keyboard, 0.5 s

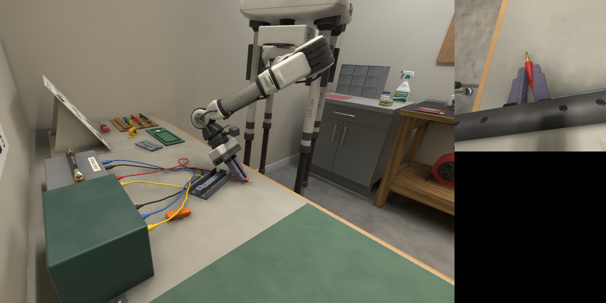R 59 356 621, 57 76 -32, -49 0 -87, 10. Base. Camera 372, 1 40 92, 100 -3 0

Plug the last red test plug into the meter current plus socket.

> a6 r124 s10 i7 e21 j8 x10
